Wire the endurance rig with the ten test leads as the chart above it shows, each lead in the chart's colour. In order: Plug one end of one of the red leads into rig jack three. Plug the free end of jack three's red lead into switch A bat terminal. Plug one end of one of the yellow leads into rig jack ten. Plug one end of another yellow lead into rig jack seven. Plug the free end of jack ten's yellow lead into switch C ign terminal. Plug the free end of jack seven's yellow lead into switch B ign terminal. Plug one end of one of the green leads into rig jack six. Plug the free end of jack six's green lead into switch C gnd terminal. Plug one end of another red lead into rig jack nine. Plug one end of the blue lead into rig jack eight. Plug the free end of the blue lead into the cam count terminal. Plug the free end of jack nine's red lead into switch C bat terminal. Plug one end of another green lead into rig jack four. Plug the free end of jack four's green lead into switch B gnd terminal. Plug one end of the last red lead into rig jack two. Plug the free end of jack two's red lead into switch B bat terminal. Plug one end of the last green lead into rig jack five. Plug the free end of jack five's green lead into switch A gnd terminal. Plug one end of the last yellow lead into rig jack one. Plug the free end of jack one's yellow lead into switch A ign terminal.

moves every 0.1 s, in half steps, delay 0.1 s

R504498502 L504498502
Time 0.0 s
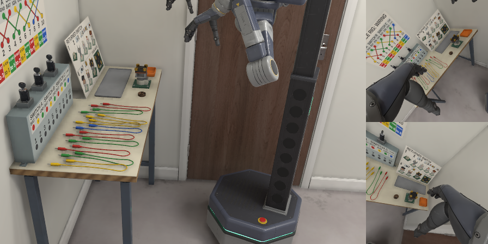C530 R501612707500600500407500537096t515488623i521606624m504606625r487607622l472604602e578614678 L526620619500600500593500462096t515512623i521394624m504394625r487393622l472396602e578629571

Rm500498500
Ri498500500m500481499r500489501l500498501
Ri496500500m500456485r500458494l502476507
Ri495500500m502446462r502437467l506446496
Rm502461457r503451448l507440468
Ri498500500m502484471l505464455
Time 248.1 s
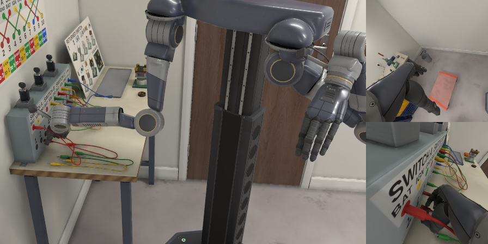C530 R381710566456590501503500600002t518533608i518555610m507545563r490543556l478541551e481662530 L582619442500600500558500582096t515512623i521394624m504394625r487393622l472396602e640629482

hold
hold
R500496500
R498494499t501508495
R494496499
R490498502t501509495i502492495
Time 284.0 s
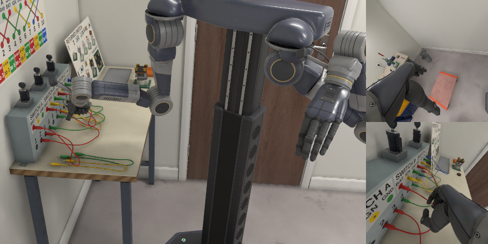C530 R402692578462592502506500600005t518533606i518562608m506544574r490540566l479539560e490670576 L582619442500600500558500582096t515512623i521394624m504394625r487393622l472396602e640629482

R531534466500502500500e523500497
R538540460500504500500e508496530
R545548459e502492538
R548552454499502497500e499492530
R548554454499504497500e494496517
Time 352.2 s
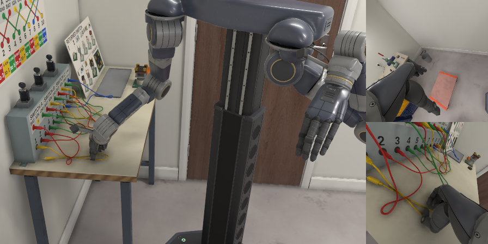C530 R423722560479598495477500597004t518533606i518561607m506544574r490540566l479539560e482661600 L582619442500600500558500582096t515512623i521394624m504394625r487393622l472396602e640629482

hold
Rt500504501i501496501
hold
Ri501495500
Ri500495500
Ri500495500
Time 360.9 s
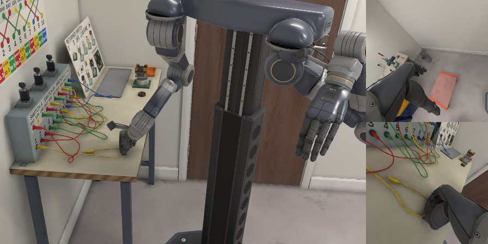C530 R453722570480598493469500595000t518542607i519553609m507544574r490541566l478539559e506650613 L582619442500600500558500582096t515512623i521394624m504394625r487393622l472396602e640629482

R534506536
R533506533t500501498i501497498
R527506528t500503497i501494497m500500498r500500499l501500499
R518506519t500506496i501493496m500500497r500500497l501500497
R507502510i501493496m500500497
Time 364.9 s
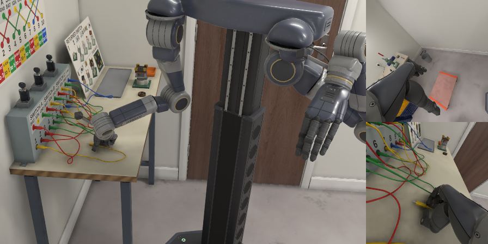C530 R425722576465593509525500597007t517531606i518563607m507543575r490540566l478540559e501667585 L582619442500600500558500582096t515512623i521394624m504394625r487393622l472396602e640629482

Rt500500501
hold
R499508502
Ri499500501
Rt500504501i500496501
hold
R499508502i500495500
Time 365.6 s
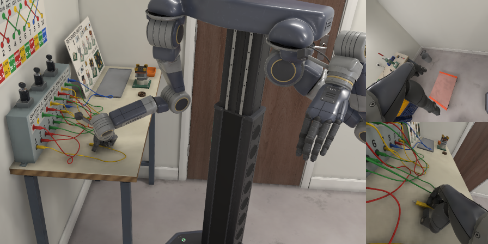C530 R425722576465593509526500597004t518533606i518561608m507543575r490540566l478540559e501667585 L582620442500600500558500582096t515512623i521394624m504394625r487393622l472396602e640629482

Rt499503500i500495500
Ri500495500
Ri500496501
Rt499498501i500500501
Rt499500499i500499499m500500499r500500499
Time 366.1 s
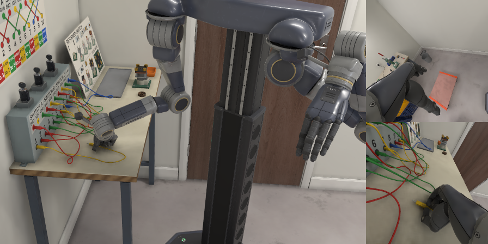C530 R425722576465593509526500597000t518536606i519555608m507543575r490540566l478540559e501667585 L582620442500600500558500582096t515512623i521394624m504394625r487393622l472396602e640629482

Rt500503498i501497498m500500497r500500497l500500498
Rt500505498i501496498l501500497
Rm500500497r500500497
Rt500505499i500496499m500500497r500500497l501501498
Rm500500497r500500497l500500498
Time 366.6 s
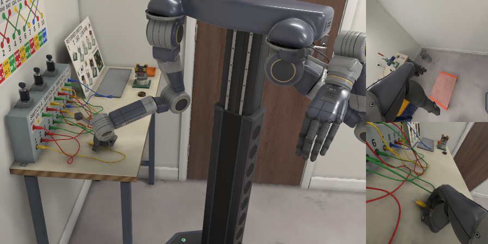C530 R425722576465593509526500597000t518537605i519554606m507543571r490540562l479540557e501667585 L582620442500600500558500582096t515512623i521394624m504394625r487393622l472396602e640629482

hold
Ri501496499m500500497r500500497l500500498
R499502502
R499490502t500505498m500500497r500501497l500501498
R499470502
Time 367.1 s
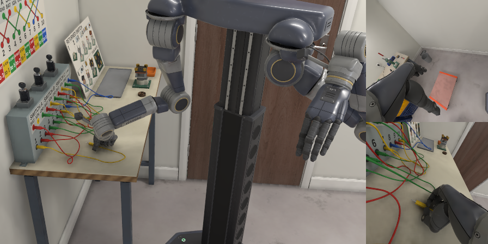C530 R425722576465593509526500597000t518537605i520553607m507543566r490540558l479540553e501667585 L582620442500600500558500582096t515512623i521394624m504394625r487393622l472396602e640629482

R501442503499496502500t500504499m500500497l500501498e501494518
R499422502501492503500t500502500i500498499m500501499r499502500l500501499e502494521
R484414497501490503500i500497499m500501500e495502498
R467414491501492503500t500503499l501500501
R447422482501492503500t500504498i500496498
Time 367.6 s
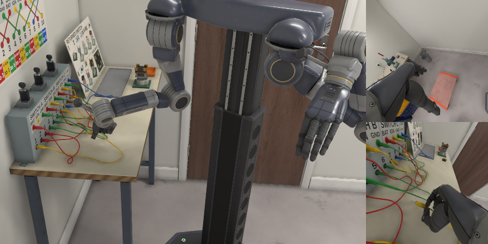C530 R422703576463593507520500598000t518537606i519553608m507544564r490542557l478542552e500667584 L582619443500600500558500582096t515512623i521394624m504394625r487393622l472396602e640629482

R433432478500492504500t501505498i501495498m500500499r500500499l501500500
R423444476500492504500t501506497i501495497l500500499
R418456473501492503500t501507497i501494497m500501499r500501499
R412468471501490503500r500501499
R411482473502490505500
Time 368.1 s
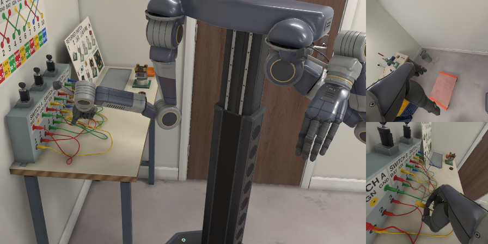C530 R403688568461592504512501599000t518537606i519553608m507545563r490543557l478541551e489669549 L582619442500600500558500582096t515512623i521394624m504394625r487393622l472396602e640629482

R434510485502490505500
R462534496502490505500
R478528501500492504500
R486510502501494503500t501506497m500500499
R491502500t501505498i501495498
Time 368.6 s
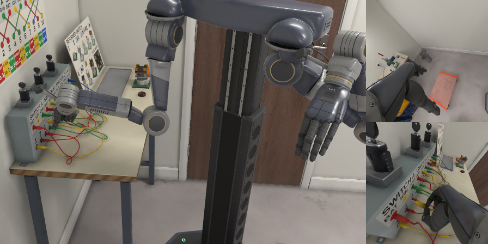C530 R390691565458591501504500600000t518537606i519553608m507545563r490543556l478541551e485668544 L582619443500600500558500582096t515512623i521394624m504394625r487393622l472396602e640629482

Rt500503499i500497499m500500501
R499500502499500502500m500499502r500499501l501500501
Ri501497498m500499503r500499502l501499502
Rr500499502
hold
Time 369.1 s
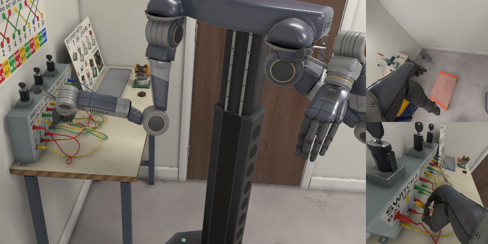C530 R389691565457591501503500600000t517537607i519553608m507544565r490542558l479541553e485668544 L581619442500600500558500582096t515512623i521394624m504394625r487393622l472396602e640629482

hold
hold
Rm500500501r500500501l500500501
hold
R496502509500500496500
R489506515500500491500
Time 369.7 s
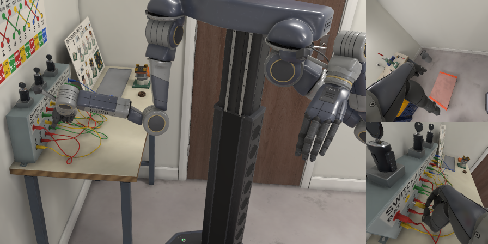C530 R389691565458591501503500600000t517537607i519553608m507544566r490542559l478540554e484668543 L581619442500600500558500582096t515512623i521394624m504394625r487393622l472396602e640629482

R486504511499500493500
R487502505
R489500504
R490498502
R493496501
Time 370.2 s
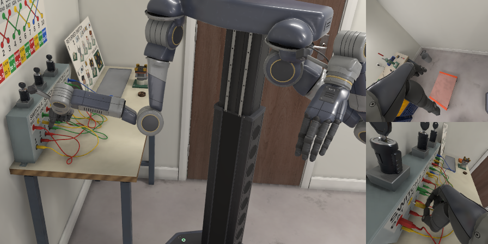C530 R385692567462592501503500600000t517537607i519553608m507544566r490542560l478540554e480666540 L581619442500600500558500582096t515512623i521394624m504394625r487393622l472396602e640629482

R494492499
R495490496t501505498i500496498
R495490496i501495497r500500499l500500499
R494490495t502506497m500500498r500501498l500501498
R494490495i501494497
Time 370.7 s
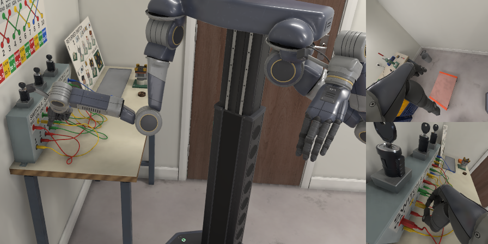C530 R385690566462592501504500600000t517537607i519553608m507544566r490542559l478540553e479665538 L582619442500600500558500582096t515512623i521394624m504394625r487393622l472396602e640629482

Rt502507496i501493496m500501497r500501498l500501498
Rt501507496
Rr500500498
hold
hold
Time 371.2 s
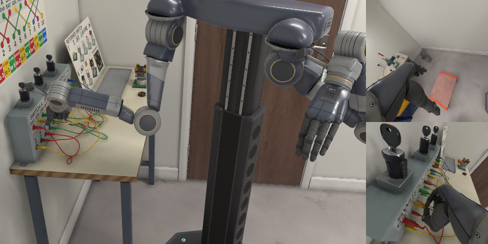C530 R384689565462592501503500600000t518537607i519554609m507545563r490543556l478542551e478665538 L582619442500600500558500582096t515512623i521394624m504394625r487393622l472396602e640629482

hold
hold
hold
hold
R494498499t501511494i501489493r500500501
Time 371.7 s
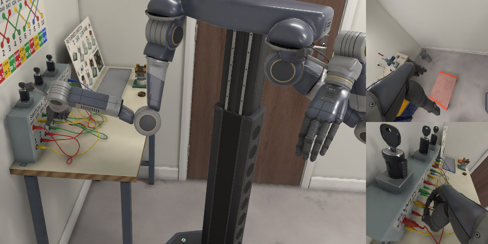C530 R384689565462592501503500600000t518537607i519554609m507545563r490543556l478542551e478665538 L582619442500600500558500582096t515512623i521394624m504394625r487393622l472396602e640629482

R487500499t502516490i503485489
R484500497i502484489
R479498497r499501499
R475500497t503516490
R470500497
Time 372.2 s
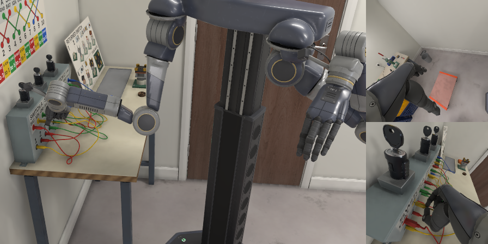C530 R383689565462592501504500600000t516538606i519554609m507545563r490543556l478542551e476664536 L582620442500600500558500582096t515512623i521394624m504394625r487393622l472396602e640629482

R477500498
R479498497
R492500498
R503500499
R504500500
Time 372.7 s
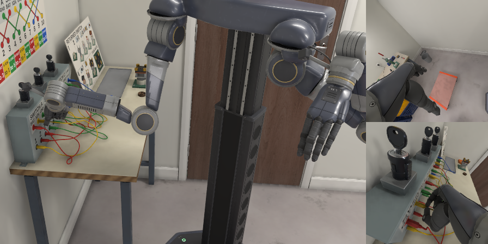C530 R382689565461592501504500600000t517538607i519554609m507545563r489543556l478542551e477664537 L582619442500600500558500582096t515512623i521394624m504394625r487393622l472396602e640629482

R504498500
hold
Rt502514492i503485490
Rt502515491i503484489
Rt503516490i504484488
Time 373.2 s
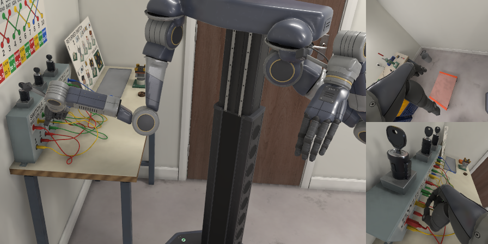C530 R383689565462592501503500600000t517538607i519554609m507545563r489543556l478542551e477665537 L581619442500600500558500582096t515512623i521394624m504394625r487393622l472396602e640629482

hold
R502500501t502511493i503489492m500499502r500499502l501500501
Rt501501498i501500496m499498507r501498506l501498503
Rt500494501i499507499m499499509r500499506l501498505
Rt500493501i499508499r500499504
Rt500494501i499507501m500500505r500500502
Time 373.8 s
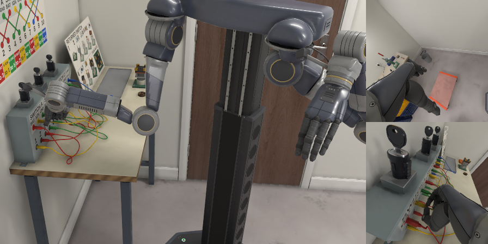C530 R383689565462592501503500600000t518536607i518558607m506543571r490542562l479540555e477665537 L581619442500600500558500582096t515512623i521394624m504394625r487393622l472396602e640629482

Ri500503500m500500502r500500502l500500502
Rt500500499m500500502r500500502
Ri500499500r500500502l500500502
Rl500500502
R503498503r500499501
R508496502r500499501
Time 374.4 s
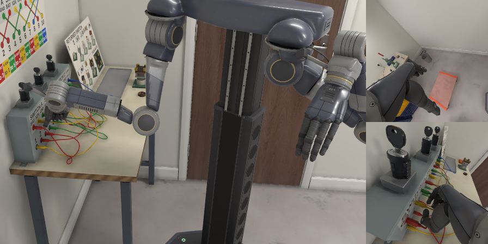C530 R383689565461592501503500600005t518532606i518562608m506543575r490541565l478540559e477665537 L581619442500600500558500582096t515512623i521394624m504394625r487393622l472396602e640629482

R515492500
R522482501
R523476502
R515484500
R506494501
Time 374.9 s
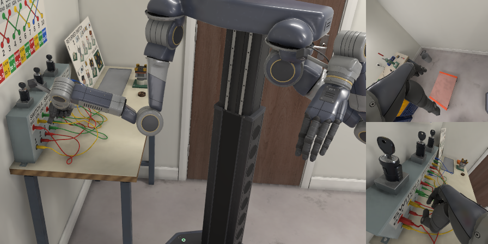C530 R388685565461592501503500600005t518532606i518562608m506543575r490541566l478540559e480666539 L582619442500600500558500582096t515512623i521394624m504394625r487393622l472396602e640629482

hold
hold
R513484501t499495501i499504500
R530466501t499488501i498513500
R551454495t498486501i498514500
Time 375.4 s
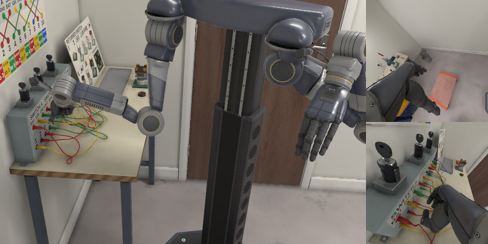C530 R391681564461592501503500600013t517527607i517567608m506543575r490541566l478540559e482666540 L581619442500600500558500582096t515512623i521394624m504394625r487393622l472396602e640629482

R567452489
R576456482t499495500
R581464478
R572474478
R559478481
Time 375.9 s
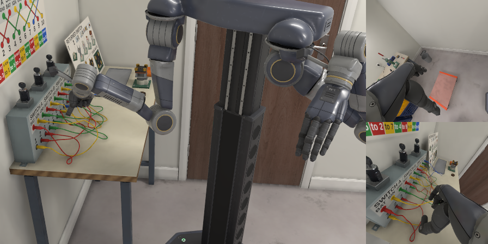C530 R411670559461592501503500600028t516517607i516577608m506544575r490541566l478540559e490669550 L582619442500600500558500582096t515512623i521394624m504394625r487393622l472396602e640629482

R554480483e524500505
R551482484e536494479
R549484485e544490467
R545484488e544488467
R537488491e536490475
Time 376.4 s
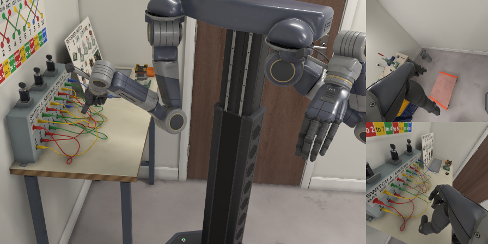C530 R425665554461592501503500600028t516517607i516577608m506544575r490541566l478540559e500668546 L582620442500600500558500582096t515512623i521394624m504394625r487393622l472396602e640629482

R527492495e525492483
R512496499e513494491
R502500501
hold
hold
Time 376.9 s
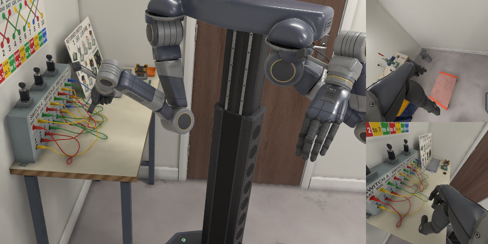C530 R428664553461592501503500600028t516517607i516577608m506544575r490541566l478540559e504667545 L582619442500600500558500582096t515512623i521394624m504394625r487393622l472396602e640629482

hold
hold
hold
hold
hold
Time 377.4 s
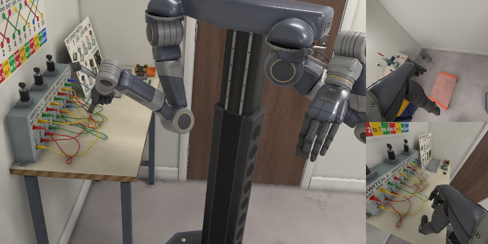C530 R428664553462592501503500600028t516517607i516577608m506544575r490541566l478540559e504667544 L582620442500600500558500582096t515512623i521394624m504394625r487393622l472396602e640629482

hold
hold
hold
hold
hold
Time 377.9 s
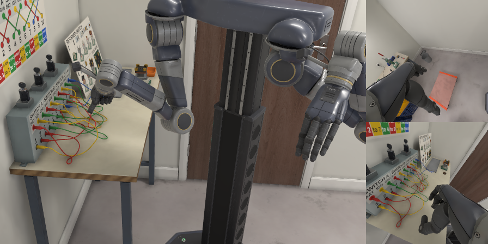C530 R428664553462592501503500600028t516517607i516577608m506544575r490541566l478540559e504667544 L582620442500600500558500582096t515512623i521394624m504394625r487393622l472396602e640629482

done
